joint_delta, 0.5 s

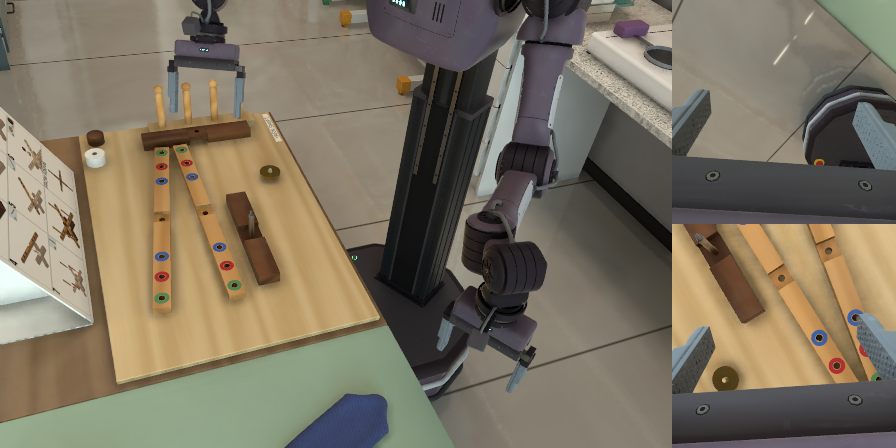R joints 49 72 -45 123 -72 -10 100, 467 -230 1020, 37 29 -89, 55 -84 -4, 110. L joints 22 15 9 79 39 -107 -50, 520 422 882, 0 0 -100, 3 -100 0, 110. Torso joints 781. Base. Camera 1166 566 1674, -62 -42 -66, -62 78 9

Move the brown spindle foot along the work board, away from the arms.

R518469494490468488507500 L499513478509538481501500 B500500500
